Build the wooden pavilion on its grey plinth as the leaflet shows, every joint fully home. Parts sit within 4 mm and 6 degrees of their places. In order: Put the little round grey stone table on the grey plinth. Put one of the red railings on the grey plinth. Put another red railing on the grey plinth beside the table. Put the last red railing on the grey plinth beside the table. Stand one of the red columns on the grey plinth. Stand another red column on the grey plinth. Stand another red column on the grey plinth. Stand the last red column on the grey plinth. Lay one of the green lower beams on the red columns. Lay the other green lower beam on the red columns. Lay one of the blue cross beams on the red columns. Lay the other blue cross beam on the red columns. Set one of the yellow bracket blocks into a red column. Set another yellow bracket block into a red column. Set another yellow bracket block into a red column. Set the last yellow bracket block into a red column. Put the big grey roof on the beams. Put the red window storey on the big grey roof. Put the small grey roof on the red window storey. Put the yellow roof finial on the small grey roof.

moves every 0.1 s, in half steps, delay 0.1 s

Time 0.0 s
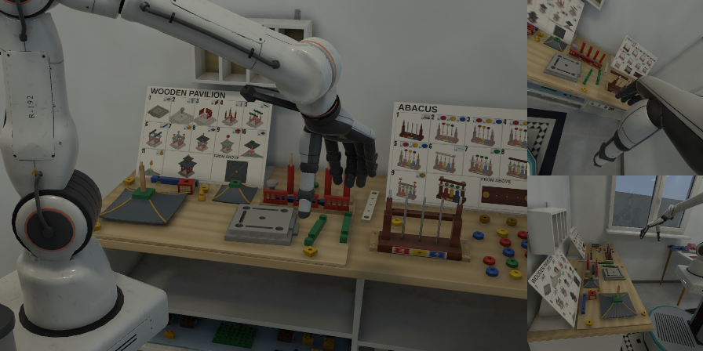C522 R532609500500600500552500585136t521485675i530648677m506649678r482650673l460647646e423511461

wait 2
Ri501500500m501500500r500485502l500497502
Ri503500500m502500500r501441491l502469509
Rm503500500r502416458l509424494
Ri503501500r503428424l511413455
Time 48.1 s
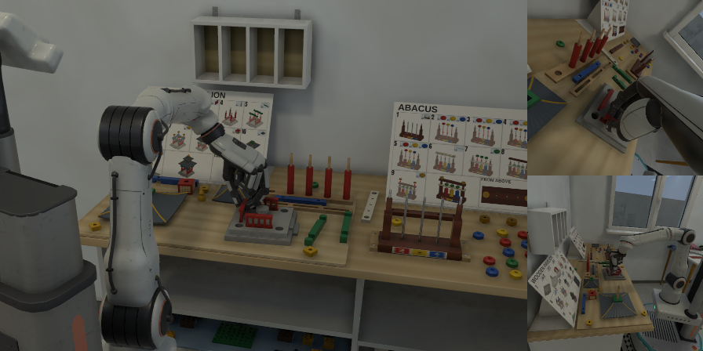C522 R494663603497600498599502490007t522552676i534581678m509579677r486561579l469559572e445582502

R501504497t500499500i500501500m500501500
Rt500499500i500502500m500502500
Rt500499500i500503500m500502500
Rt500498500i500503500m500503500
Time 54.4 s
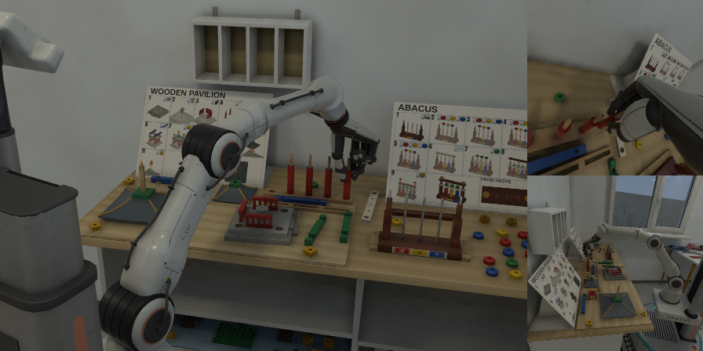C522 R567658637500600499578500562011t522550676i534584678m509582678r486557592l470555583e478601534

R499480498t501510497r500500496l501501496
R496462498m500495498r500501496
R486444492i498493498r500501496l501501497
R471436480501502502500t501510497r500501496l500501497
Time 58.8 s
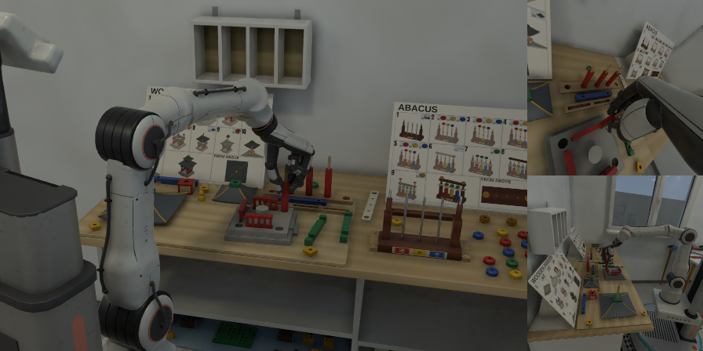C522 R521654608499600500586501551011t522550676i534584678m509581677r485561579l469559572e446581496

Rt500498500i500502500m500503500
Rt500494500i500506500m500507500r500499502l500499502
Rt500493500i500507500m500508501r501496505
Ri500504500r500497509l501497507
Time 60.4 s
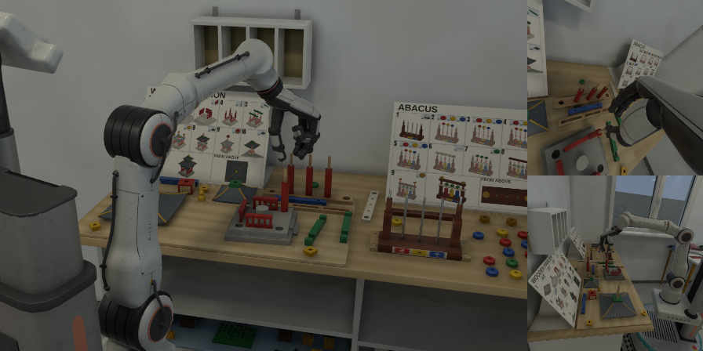C522 R525631612499600500586501550031t521541677i533593678m509593678r486557593l470556585e450582503

R570510570
R571512568502502499500
R570512567
R563512559502502496500
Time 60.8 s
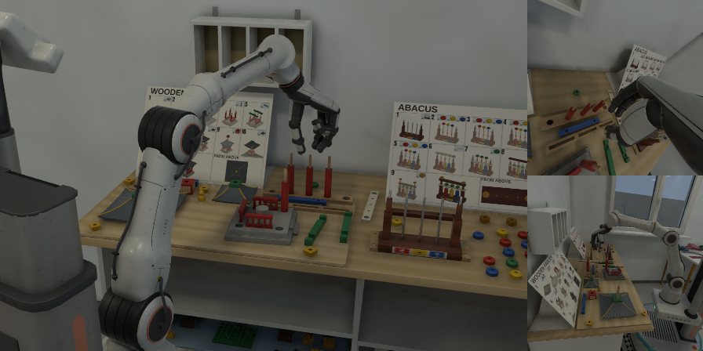C522 R540632627499600498587502549031t521540677i534593678m509593678r486557594l470556585e462589521

R553514550502502496500
R542514540
R528516525
R515514512
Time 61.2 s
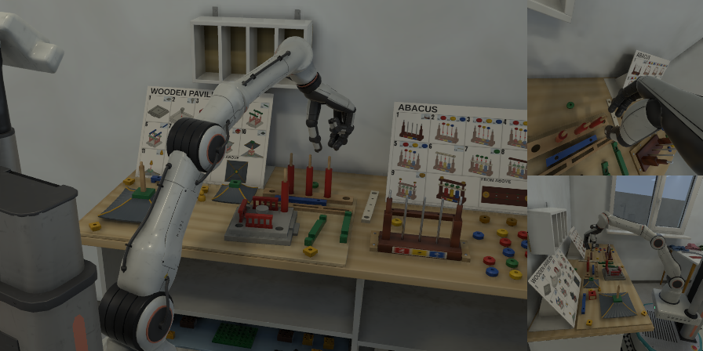C522 R551636638499600498588501548031t521540677i534593678m509593678r486557594l470556585e472599535

hold
R500500500502502499500
hold
hold
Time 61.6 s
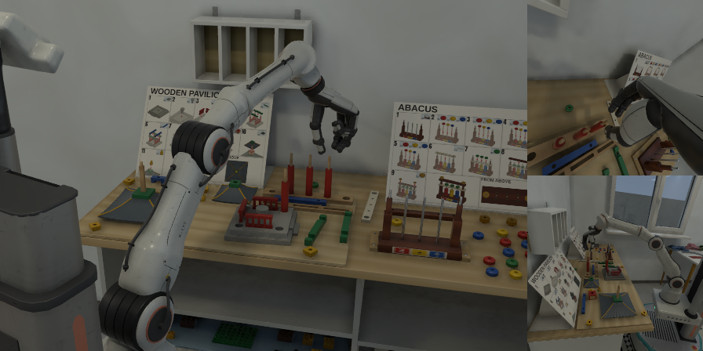C522 R553638640500600499588501548032t521540677i534593678m509593678r486557594l470556585e473601537

R499506498
R500516500
R500532500
R501544497
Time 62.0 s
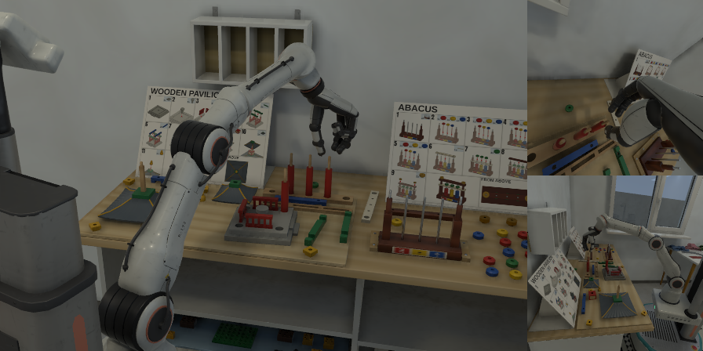C522 R553639640500600499588500547032t521540677i534593678m509593678r486557594l470556585e472600536

R501556497
R501560497
R499554498
R499538498t500503500i500498500m500497500
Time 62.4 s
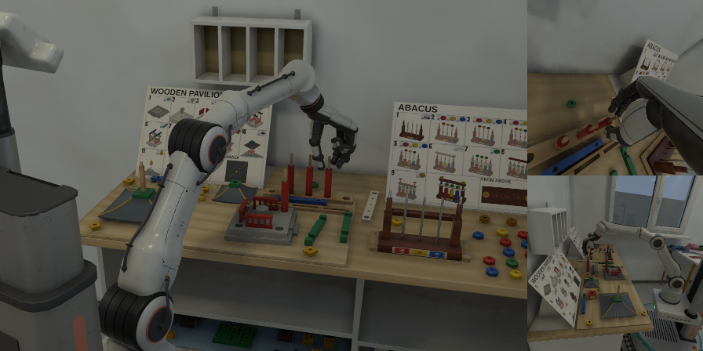C522 R554652640500600499588501547032t521540677i534593678m509593678r486557594l470556585e471599534

R499520498t500505500i500496500m500495500
R499510498i500496500m500495500
Rt500504500i500496500m500495500
Rt500504500i500496500m500495500
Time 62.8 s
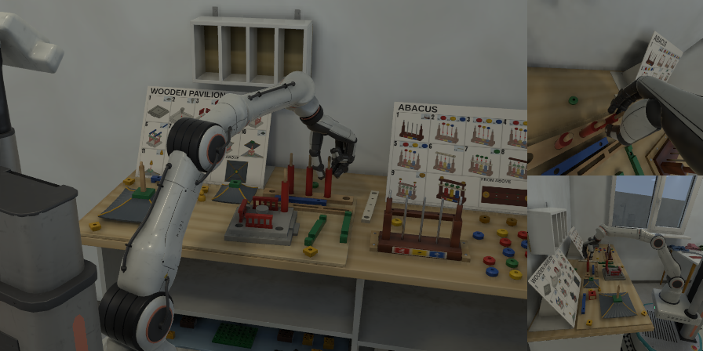C522 R554657640500600499588500547024t521544677i534589678m509589678r486557594l470556585e471598534

Rt500504500i500496500m500495500
Rt500504500i500495500m500495500
Rt500504500i500495500m500495500
Rt500499500i500495500m500495500
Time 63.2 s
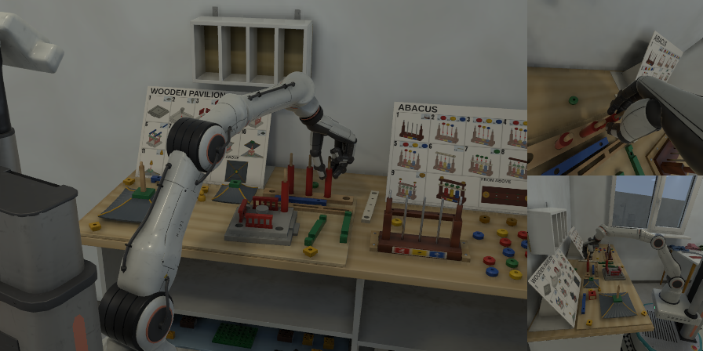C522 R553658640500600500588500547014t521548677i534585678m509583678r486557594l470556585e471598534

Rt500503499i499499500m500499499
Rt501509497i499498499m500497498r500500497l500500497
Rt502516495i499496498m499496497r500500496l500500496
Rt501516495i499494497m499494497r500500496l501500496
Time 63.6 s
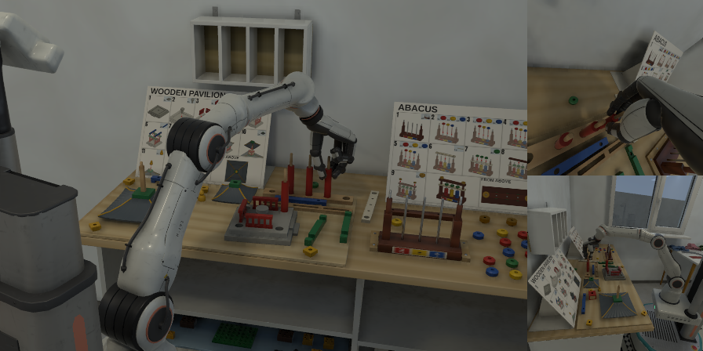C522 R553657640500600500588500547013t521548677i534582678m509581678r486557594l470556585e471598534

R501496497t501514496i498493497m499493497r500500496l501501496
R501482497i498492497r500500496l501501496
R498464497m500494498r500500496
R486444492r500501496l500501497
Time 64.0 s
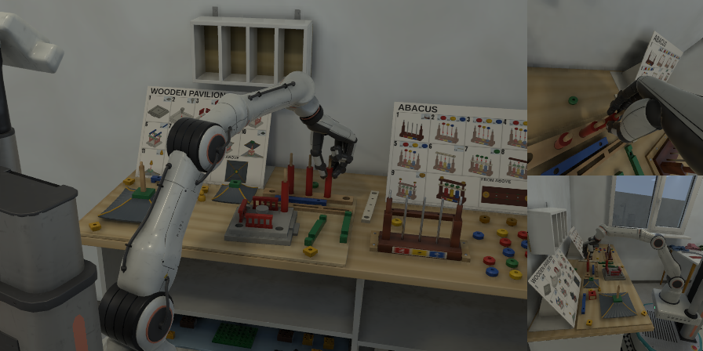C522 R554656640500600499588500547009t522551676i534583678m508580677r486557588l470557579e471598534

R470434486500498500500r500501496l500501497
R449432475500496500500
R431436465500496500500r499501496l500501497
R418446460501496502500
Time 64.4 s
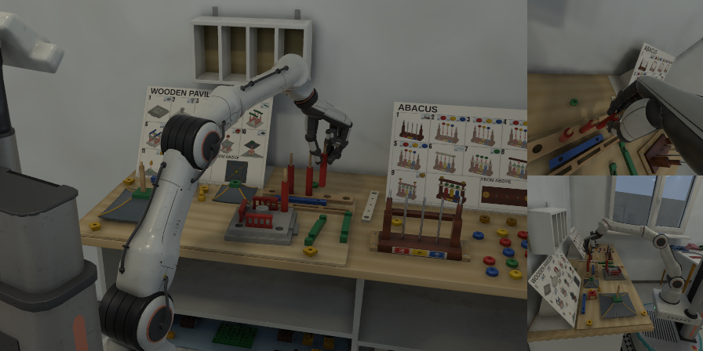C522 R548644637500600500587500548009t522551676i534583678m508580678r486558583l470558575e467594530

R414456457499494503500
R411464457499494503500t500513496r500502499l500501499
R408468456499494503500
R407472454498494504500
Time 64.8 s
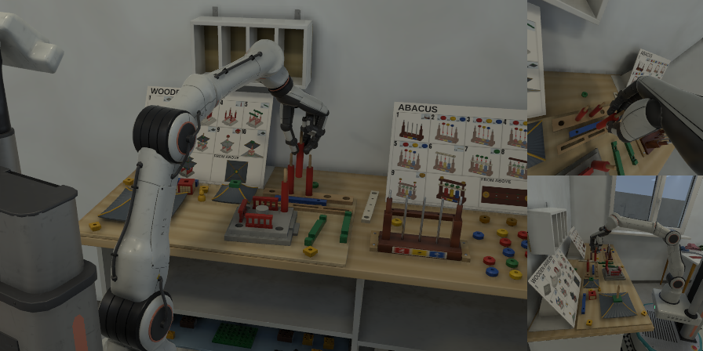C522 R532635630500600501586500551009t522551676i534583678m508580678r486558580l469559573e456586516

R407480454498494504500r499502499l500500499
R407496454498494504500
R411512457499494503500
R424534463499494503500
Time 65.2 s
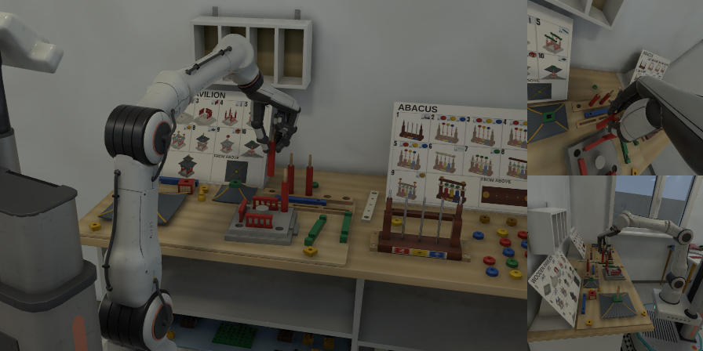C522 R512630620499600501584500555009t521551676i534583678m508580678r486561580l469559572e447582501

R441552471
R462562481497498502500
R481558488
R491546494499498503500
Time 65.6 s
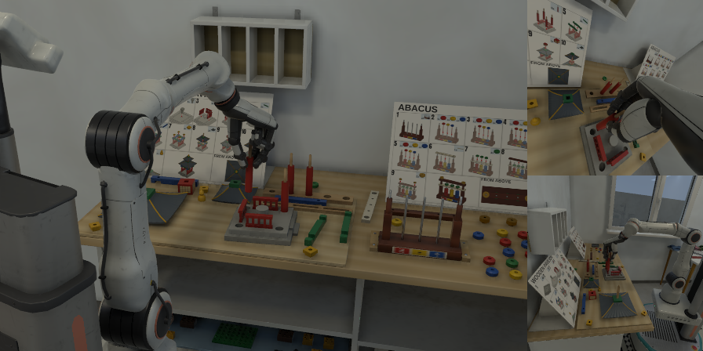C522 R496640613499600501582500557009t521551676i534583678m508580678r485561579l468559572e443581491

R496534498
R499518498
hold
R501498497
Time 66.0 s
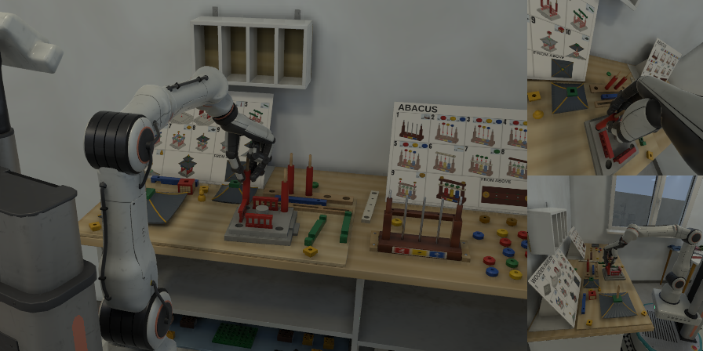C522 R495648612498600501581501558009t521551676i534583678m508580678r485561579l468559572e443581490

hold
hold
R498506497500500496500
R495510496501500490500
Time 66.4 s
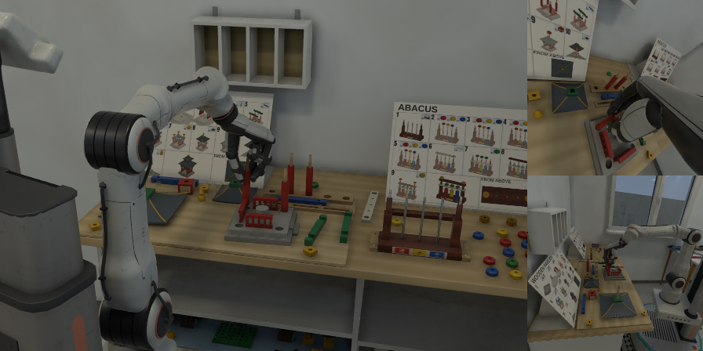C522 R495648612498600501581501558009t521551676i534583678m508580678r485561579l468559572e443581490

R496510498
R499506498
R499508498
R499508498
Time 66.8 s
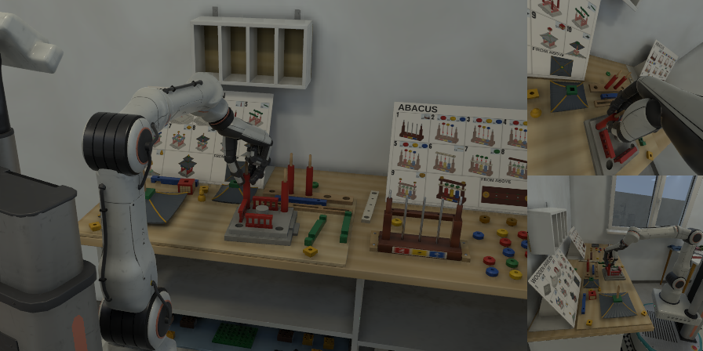C522 R495650612502600501581498558009t521551676i534583678m508580678r485561579l468559572e442581489

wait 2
Rt500512496
hold
R502500499
R502504499
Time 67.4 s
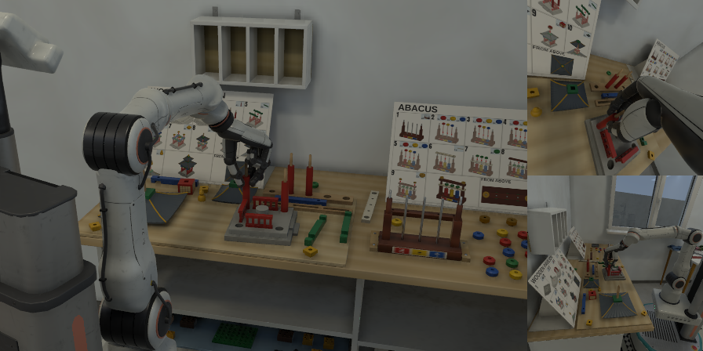C522 R495652612502600501581498558009t521551676i534583678m508580678r485561579l468559572e442581489

R502510499
R502512499
R502510499t500509497i499494498m500496498
R499504498t500503499i500498499m500499499
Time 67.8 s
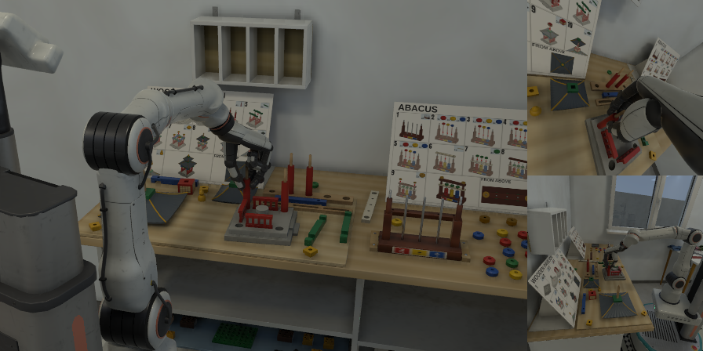C522 R495654612502600501581498558009t521551676i534583678m508580678r485561579l468559572e443581489

R499502498t500499500i500501500m500501500
Rt500499500i500502500
Rt500498500i500502500m500502500
Rt500498500i500502500m500503500
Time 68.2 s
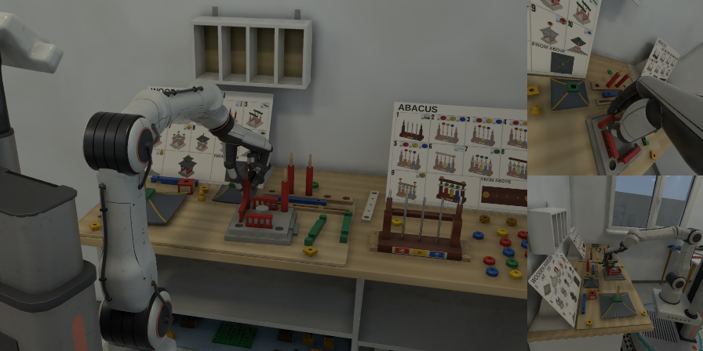C522 R495654612502600501581498558012t521549676i534585678m508581678r485561579l468559572e442581489

Rt500494500i500506500m500508500r500499502l500499502
Rt500493500i500506500m500509500
Ri500504500r500497508l501497507
Rr500498505l502496506
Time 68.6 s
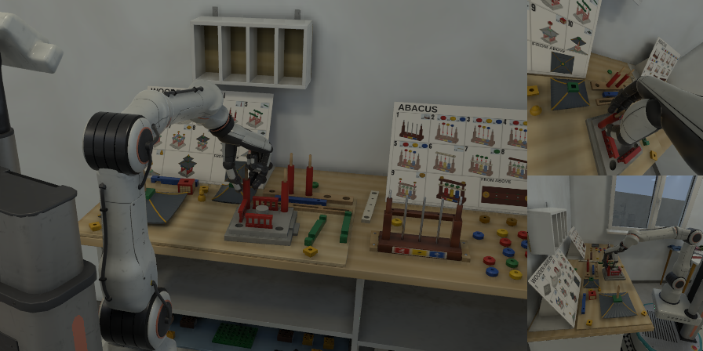C522 R495655612502600501581498558026t521543676i534591678m509590677r485560581l468558574e443581489

R502490499r500498509l502498507
R502472499t500500501r500499507l501500505
R499448498r500499506
R499428498r500500503l501500503
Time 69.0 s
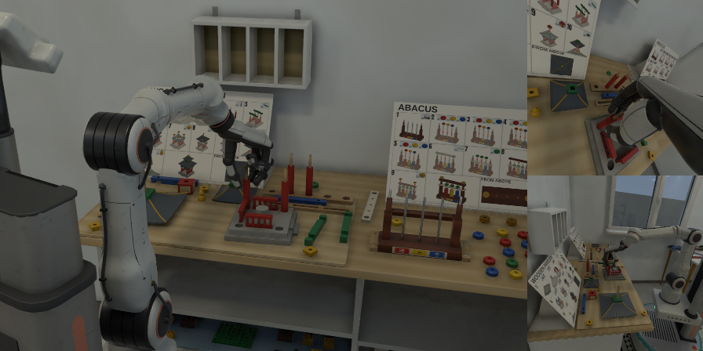C522 R495651612502600501581498558029t521541676i534591678m509592677r486557592l469556582e442581489

R503418501
R509424504r500500501
R524444516500502500500t500499500i499501501m500501501
R544462529498504501500
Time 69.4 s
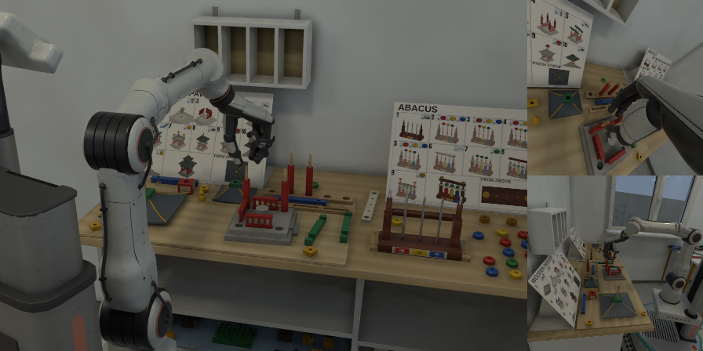C522 R496636612502600501581497558028t521542677i534591678m509592677r486557594l470555584e443581489

R565480544498504501500i500501500m500501500
R582498555498506501500
R589508559500508500500
R592512560500508500500
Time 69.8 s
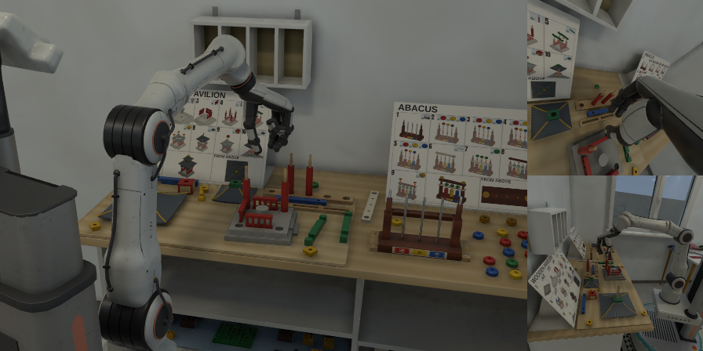C522 R510631623501600499584499555030t521541677i534592678m509593678r486557594l470555584e448582503

R592510560502508499500
R591510561502508499500
R583512554502506499500
R571514545502506499500
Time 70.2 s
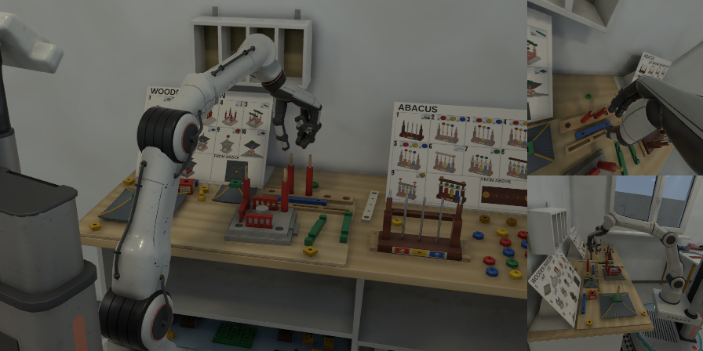C522 R530633636500600498587501550031t521541677i534592678m509593678r486557594l470555584e458589523

R554516532
R532516520503502498500
R515510509503502498500
R504504502
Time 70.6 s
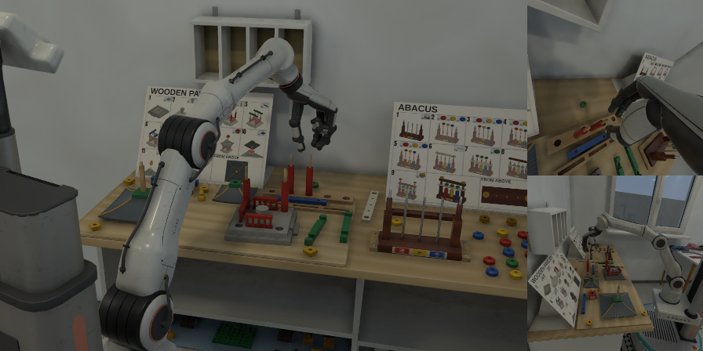C522 R540637643499600499588501548031t521541677i534592678m509593678r486557594l470555584e466597535

R500500500
hold
hold
hold
R501506497
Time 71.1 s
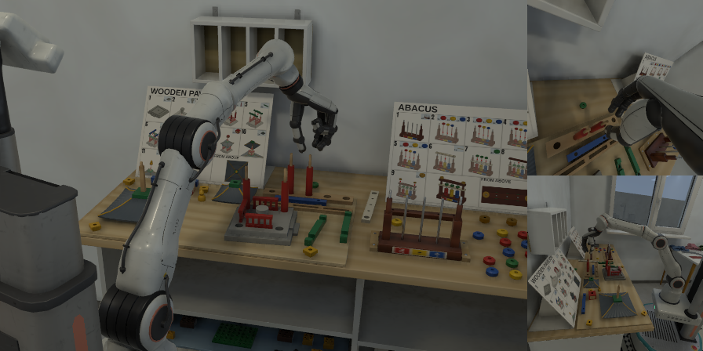C522 R540638643500600499588500547031t521541677i534592678m509593678r486557594l470555584e466597535

R502518499
R502532499
R499544498
R499556498
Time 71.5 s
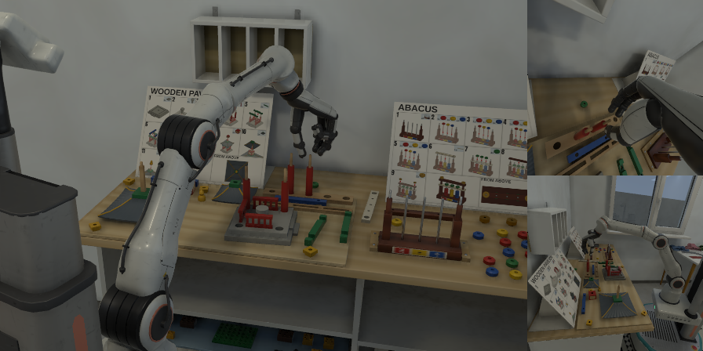C522 R540643643500600499588500547031t521541677i534592678m509593678r486557594l470555584e466596534

R499562498
R501554497
R501538497t501504500i500498500m500498500
R499522498t501506500i500495500m500496500
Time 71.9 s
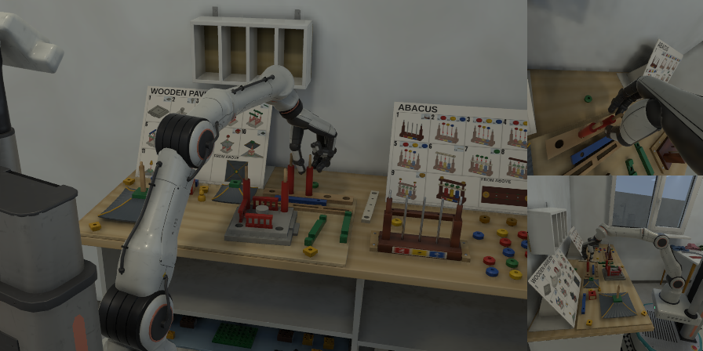C522 R540655643500600499588500548031t521541677i534592678m509593678r486557594l470555584e465595533

R499510498m500496500
Rt500505500i500495500m500496500
R501498497t500505500i500495500m500496500
Rt500505500i500495500m500496500
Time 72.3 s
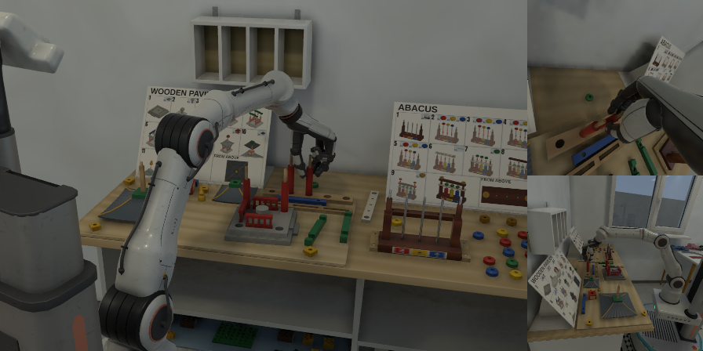C522 R540658643500600499588500547019t522547677i534587678m509588678r486557594l470555584e465595532

Rt500505500i500495500m500495500
Rt500500499i499500500m500495500
Rm500495500
Rt500506498i499497499m500500499
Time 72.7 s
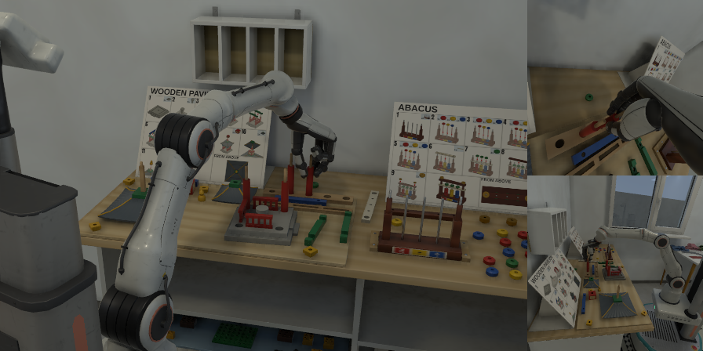C522 R540658643500600499588500547013t521549677i534584678m509583678r486557594l470555584e465595532

Rt501512497i499494498m500499498r500500496l500501497
Rt501514497i499493498m500498498l501500496
Ri499493498m500496498r500500496l501501496
R499496498r500500496l501501496
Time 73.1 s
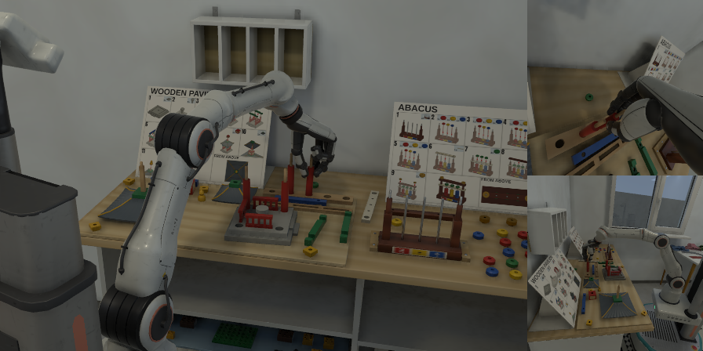C522 R540658643500600499588500547010t521552676i534584678m509583677r486557591l470556582e465595532

R499482498t501510497i499492498r500500496
R500464496r500501496l500501497
R504454483t502511497r500501496l500501497
R508454464500502500500
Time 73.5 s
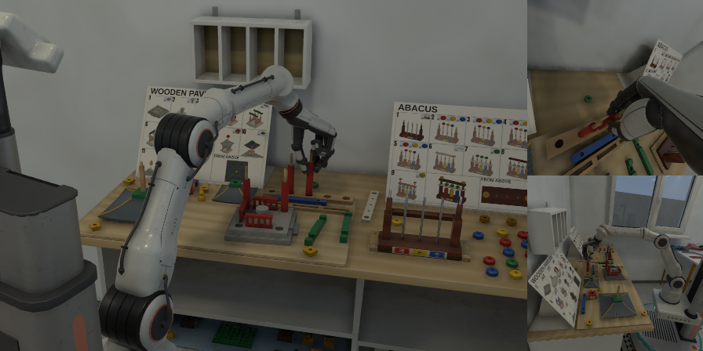C522 R540653643500600499588500547010t521552676i534584679m509583677r486558586l470557577e465595532

R512462436500504500500i498492497m500495498r500501496l500501497
R511474413500504500500r500501496l500501497
R506486397500506500500t502512496i498491497
R496492392500506500500t502514496i498491497r499502498l500501498
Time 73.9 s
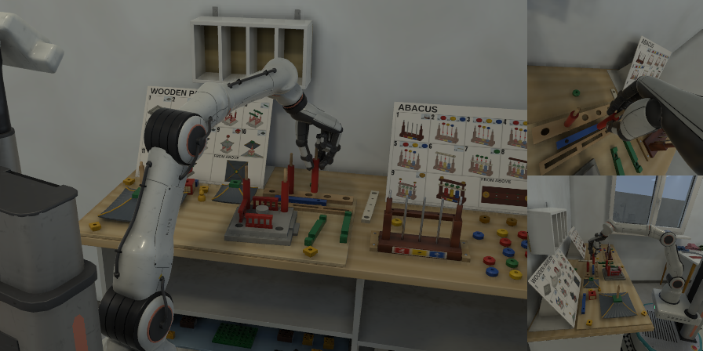C522 R542647631501600500589500546010t521552677i534583678m509583677r486559582l469559574e462590523

R482496393499506498500t502515495i498490497m500495498
R470496396499506498500r499502499
R454496401499506498500
R445496405497508499500t503514496r500501499
